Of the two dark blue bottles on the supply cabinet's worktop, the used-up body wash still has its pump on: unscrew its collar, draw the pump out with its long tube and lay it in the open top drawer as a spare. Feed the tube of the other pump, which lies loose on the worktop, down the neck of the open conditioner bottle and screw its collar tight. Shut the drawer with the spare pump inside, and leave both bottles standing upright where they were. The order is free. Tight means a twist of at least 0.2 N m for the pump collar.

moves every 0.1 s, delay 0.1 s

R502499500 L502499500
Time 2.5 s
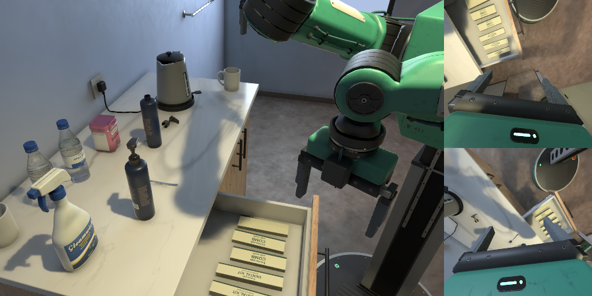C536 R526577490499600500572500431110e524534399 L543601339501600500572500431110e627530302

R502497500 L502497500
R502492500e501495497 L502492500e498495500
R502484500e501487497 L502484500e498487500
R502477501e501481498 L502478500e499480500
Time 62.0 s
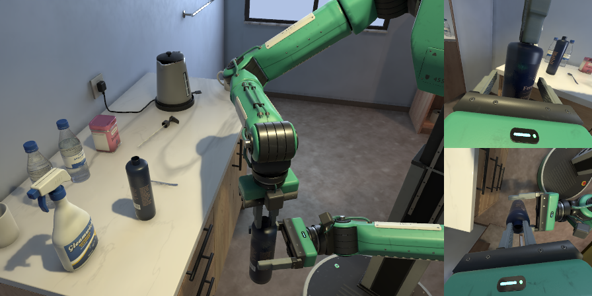C536 R521639367500600500597500525022e515594461 L515660369401499487487500599090e653629349

L498498500
hold
hold
L502499500500500500460
hold
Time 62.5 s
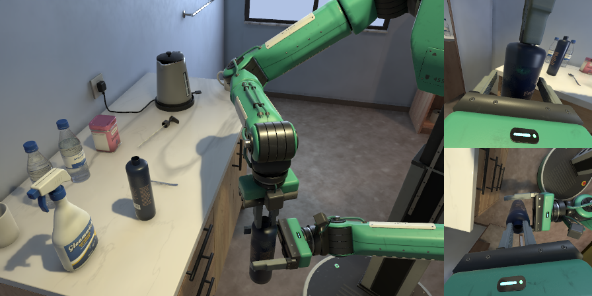C536 R521639367500600500597500525022e515594461 L513660369401499487487500599090e651628349

hold
hold
hold
hold
hold
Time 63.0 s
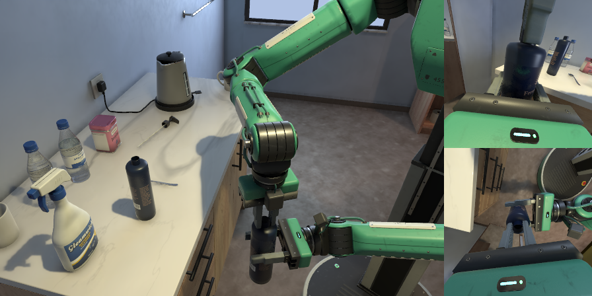C536 R521639367500600500597500525022e515594461 L513660369401499487487500599056e651628349

hold
L502499500500500500494
hold
hold
R502499500500500500530
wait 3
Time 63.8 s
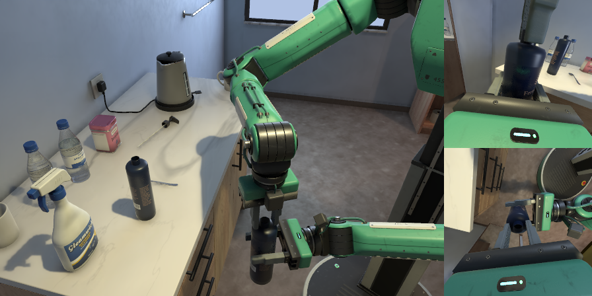C536 R521640367500600500597500525045e515594461 L513661369401500487487500599055e651628349

hold
hold
R502495500
R502488500
R501481503500499501504
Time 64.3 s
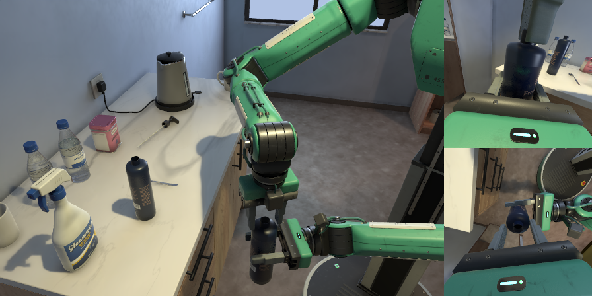C536 R521639367500600500597500525052e515594461 L513660369401500487487500599055e651628349

R499478510500496501500
R497481521499491503500
R494490534498485505500
R492499545498480506500
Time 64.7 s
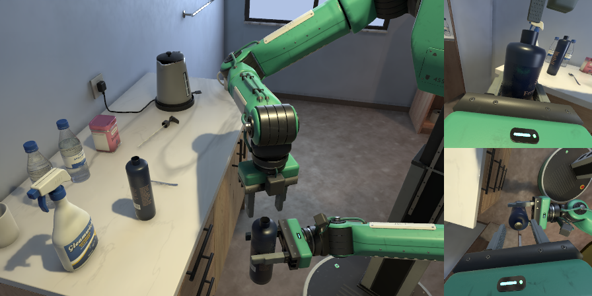C536 R520632371498600499595502531056e513590465 L513660369401500487487500599055e651628349

R490503550499478506500
R490505552499477507500
R491505552500477507500
R491505551500477508500
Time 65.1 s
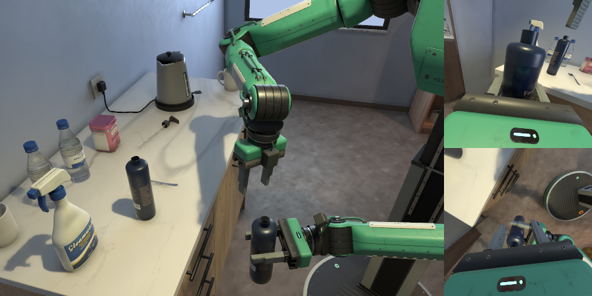C536 R516633391489599495581512558056e512580488 L513660369401500487487500599055e651628349

R491505551501478508500
R490505552501478508500
R490504552502477508500
R490504552502477509500
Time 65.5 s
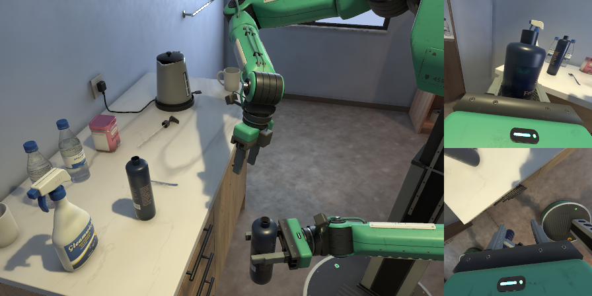C536 R511636413480598491556519581056e516563510 L513660369401500487487500599055e651628349

R490505551503478509500
R490505551503478509500
R491504551504478510500
R490504552504479510500
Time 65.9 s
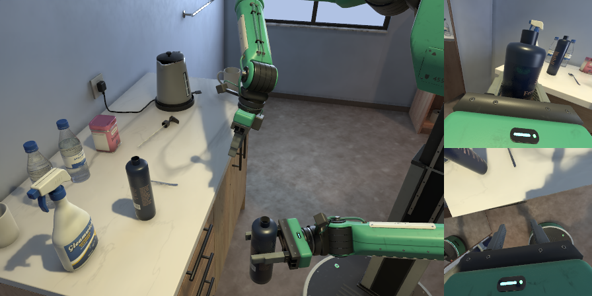C536 R506639435471595486524521595056e523540523 L513660369401500487487500599055e651628349

R490504552505479510500
R488505551505479509500
R487505549506480508500e511472504
R484506548506482507500e510480504
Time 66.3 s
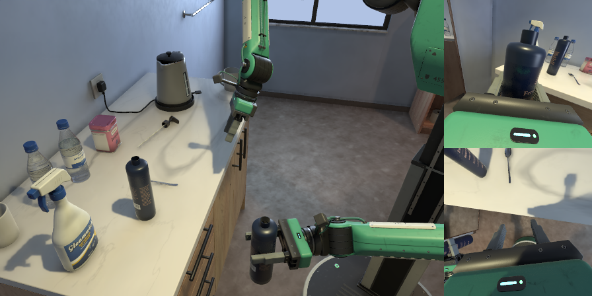C536 R501641456463591482491516598056e528520527 L513660369401500487487500599055e651628349

R481506546506483506500e507485502
R477507545506483504500e504490500
R474508543507484502500e500494498
R471509541507485500500
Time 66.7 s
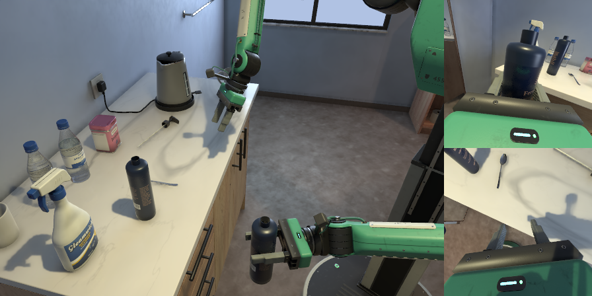C536 R493645476460589480465505593056e532513528 L513660369401500487487500599055e651628349

R469510538506486499500
R467510537506487498500
R466510537506487498500
R466509537505486498500
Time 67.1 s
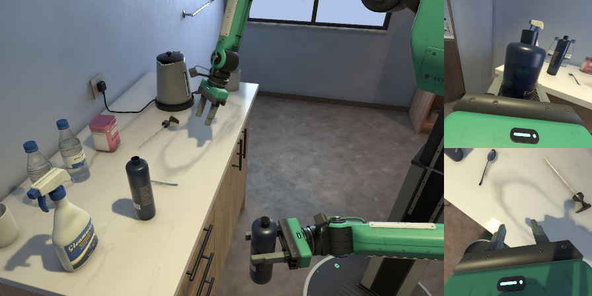C536 R477650494467592481444497583056e527513523 L513660369401500487487500599055e651628349

R467509537505486498500
R467510537505486498500
R466510537505486498500
R467510537504486498500
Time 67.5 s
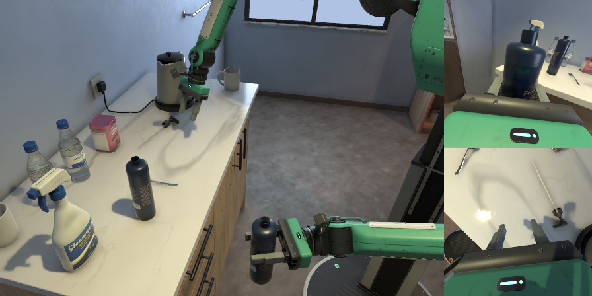C536 R464655508473594481430494571056e523519521 L513660369401500487487500599055e651628349

R467509538504486498500
R469508537504487498500
R474507534504489499500
R481505527503492499500
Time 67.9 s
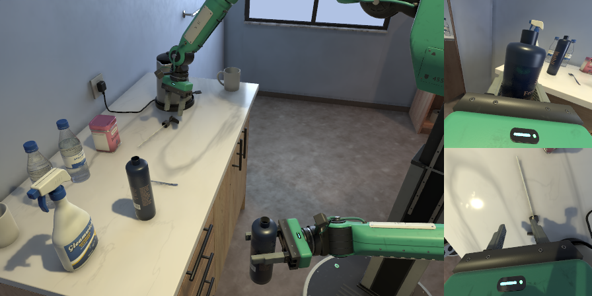C536 R450660523480596481416494554056e522536523 L513660369401500487487500599055e651628349

R488502518502495499500
R495500510501497500500
hold
hold
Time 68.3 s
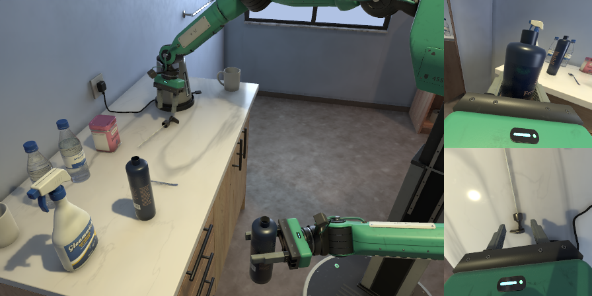C536 R443662532484597482412494547056e525551524 L513660369401500487487500599055e651628349

hold
hold
hold
hold
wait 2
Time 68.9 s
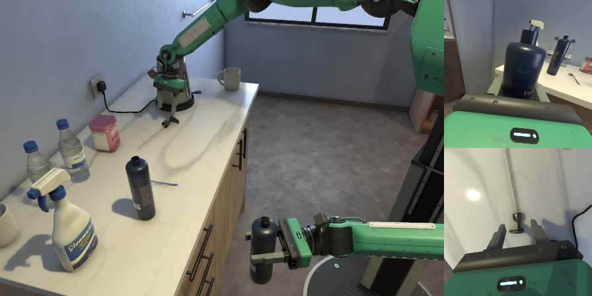C536 R443662532483597482412493546056e525551524 L513660369401500487487500599055e651628349

R502501498502500499484
R502506498503500499500
R502514498505499498500
R501519499507499496500
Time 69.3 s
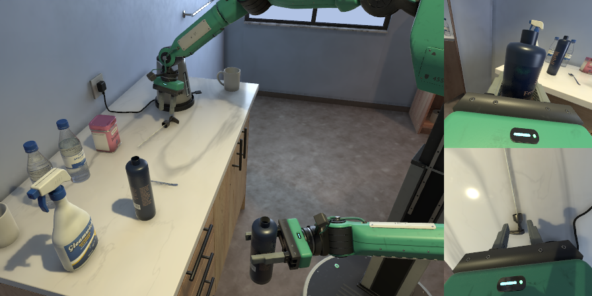C536 R443664531485598485411493546040e525553524 L513660369401500487487500599055e651628349

R501522498507499496500
R501521498506500497500
R502518498504500499500
R501515499
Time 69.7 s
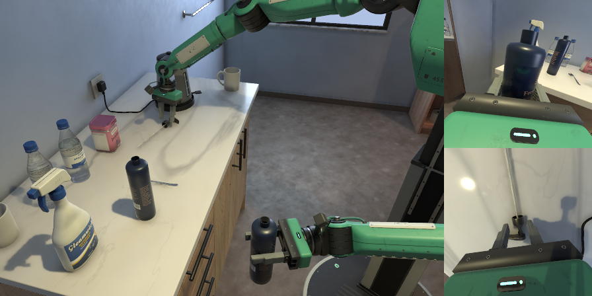C536 R442674530490599494410494544040e524565519 L513660369401500487487500599055e651628349

R501512500
R502509500
R502505500
R502502500
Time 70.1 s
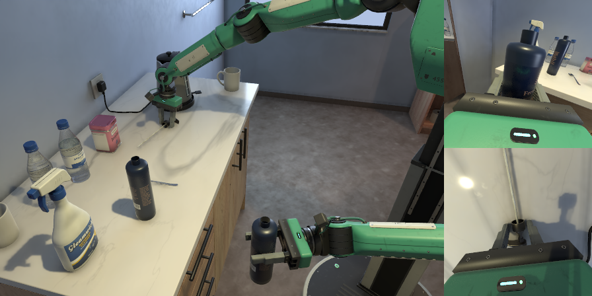C536 R441679530490599495410493544040e524572515 L513660369401500487487500599055e651628349

R502500500
hold
hold
R503499499500500500486
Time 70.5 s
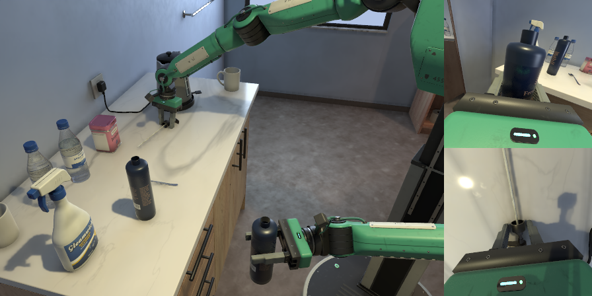C536 R441680530490599495410493544039e523574513 L513660369401500487487500599055e651628349

hold
hold
hold
R502498500500500500495
hold
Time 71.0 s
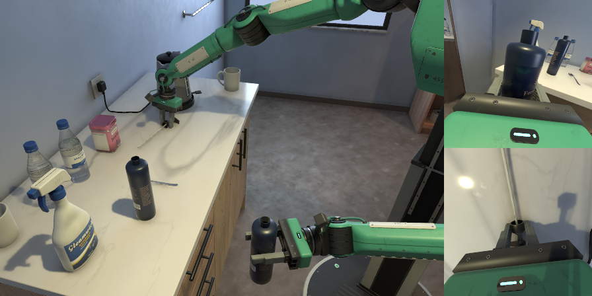C536 R441680530490599495410493544029e523574513 L513660369401500487487500599055e651628349

hold
hold
R503493499
R503487499
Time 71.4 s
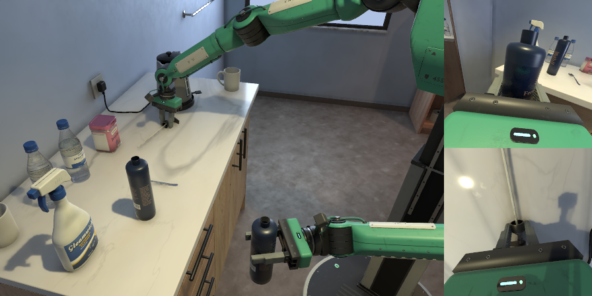C536 R441680530490599495410493544029e523574513 L513660369401500487487500599055e651628349

R502478497499501500500
R503473493499503499500
R506472483497508495500
R508475472495513491500
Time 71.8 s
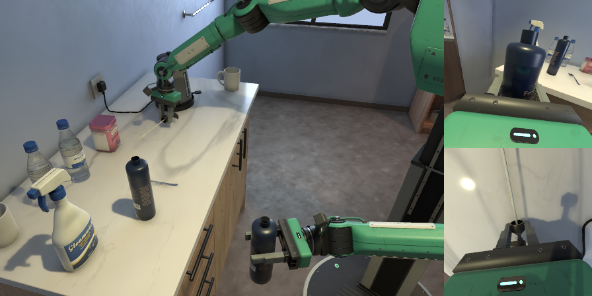C536 R441672528491599494412495547029e524565518 L513660369401499487487500599055e651628349

R509480460493518487500
R511483452493523484500 L501498500
R513485446494525482500
R513484446495526480500
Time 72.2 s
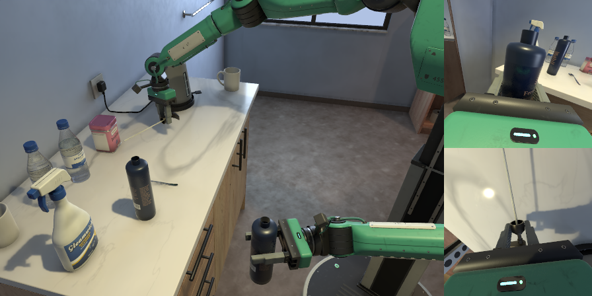C536 R445664510508599485430516569029e521561518 L513660369401500487487500599055e651628349

R513485445496526479500
R513484445497525479500
R514484446499523479500
R515483447501522480500
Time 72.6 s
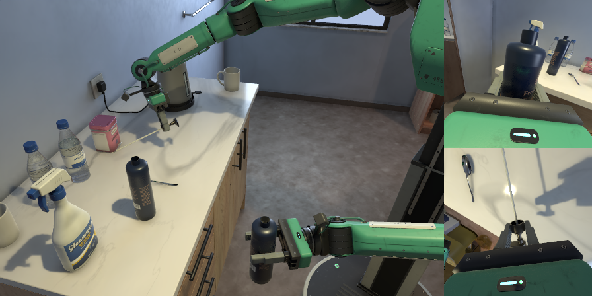C536 R449658487530592474467536587029e518565511 L513660369401500487487500599055e651628349

R517482448502520481500
R519480450502518483500
R521478452502516486500
R523477454502515488500
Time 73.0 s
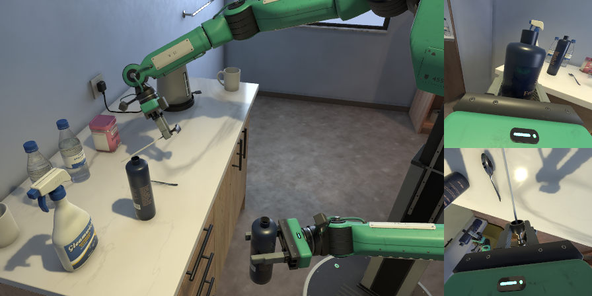C536 R455650466545583466502537593029e515567505 L513660369401500487487500599055e651628349

R525476456503513490500
R527476456503511491500
R527475456502510493500
R527475456502510493500
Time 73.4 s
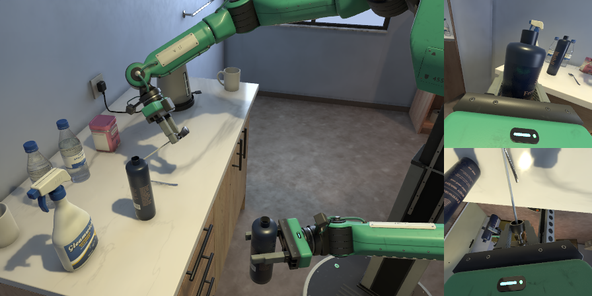C536 R466641447550578461523531592029e516563509 L513660369401500487487500599055e651628349

R528475457502511493500
R528475457502510493500
R528475457502510493500
R527475457503510493500
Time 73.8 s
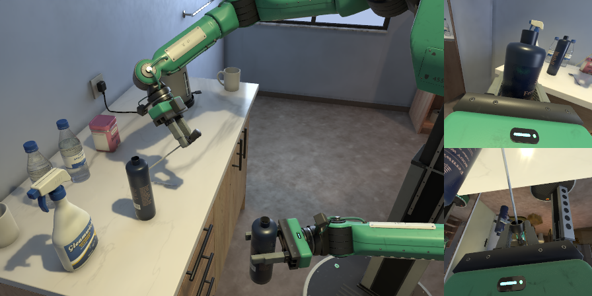C536 R477631429551574457539525589029e516559511 L513660369401499487487500599055e651628349

R528475457503510493500
R528475457503509492500
R528475457502509492500
R528476457502509492500
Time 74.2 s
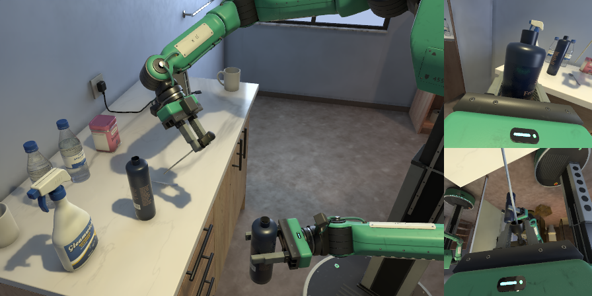C536 R488621411553571453553516583029e515559510 L513660369401500487487500599055e651628349

R528475457503509492500
R527476458503509492500
R525478461503508493500
R522481467502507494500
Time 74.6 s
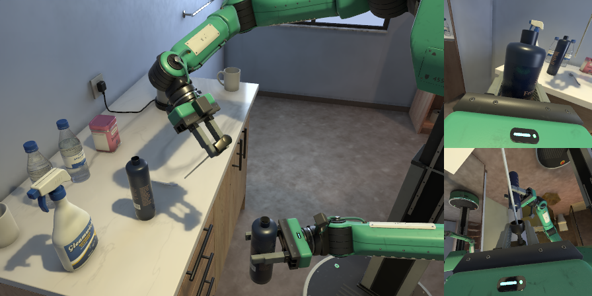C536 R499611393554566449565506576029e513562505 L513660369401500487487500599055e651628349

R516486477501505496500
R510491487501503497500
R506494494
hold
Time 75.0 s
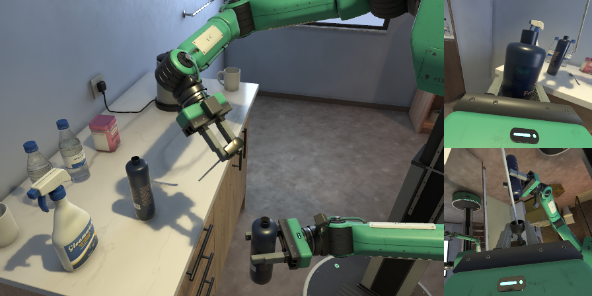C536 R504606384555565447570500572029e511565500 L513660369401500487487500599055e651628349

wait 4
R501500501
hold
hold
hold
